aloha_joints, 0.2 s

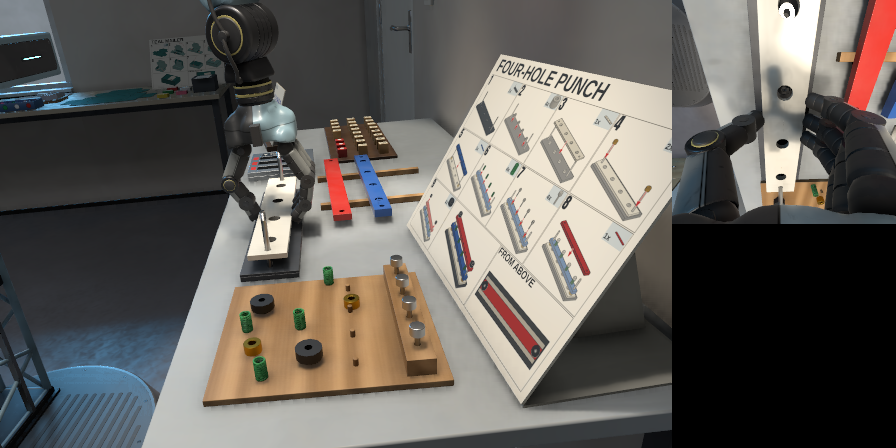R joints -5 46 -6 121 24 11 -26, 611 0 49, 5 1 -100, 100 6 5, 50, tips 0 -38 175, 30 35 178, 0 35 178, -30 36 178. Torso joints 590. Base. Camera 768 -801 360, -7 91 -40, 100 4 -8
[-0.082, 0.810, -0.100, 2.105, 0.417, 0.195, -0.450, 0.33, 0.000, -0.038, 0.175, 0.030, 0.035, 0.178, 0.000, 0.035, 0.178, -0.030, 0.036, 0.178, 0.590, 0.000, 0.000, 0.000]

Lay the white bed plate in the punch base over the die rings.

[-0.072, 0.825, -0.090, 2.102, 0.418, 0.179, -0.453, 0.23, 0.000, -0.012, 0.168, 0.030, 0.020, 0.175, 0.000, 0.022, 0.175, -0.030, 0.022, 0.175, 0.590, 0.000, 0.000, 0.000]
